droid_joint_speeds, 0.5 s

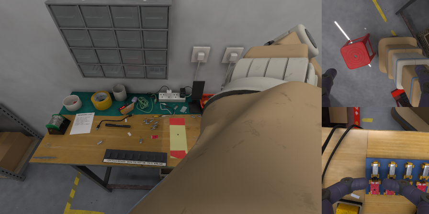R joints -20 83 -124 89 54 -6 55, -174 -571 65, 0 0 -100, 84 54 0, 20, tips 0 -19 130, 0 18 131. L joints 134 46 -117 137 -73 24 -92, 279 283 339, 0 0 -100, 0 -100 0, 126, tips 0 75 146, 0 -74 147. Torso joints 575. Base. Head -55 50. Camera 58 -65 690, 37 -53 -77, -82 -57 0

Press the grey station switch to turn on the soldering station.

[0.14, 0.56, 0.16, 0.84, -0.29, -0.04, -0.92, 0.85, 0.000, 0.000, 0.000, 0.000, 0.000, 0.000, 0.00, 0.00, 0.00, 0.00, 0.00, 0.00, 0.00, 0.00, 0.000, 0.000, 0.000, 0.000, 0.000, 0.000, 0.000, 0.000, 0.000, 0.000, 0.00, 0.00]
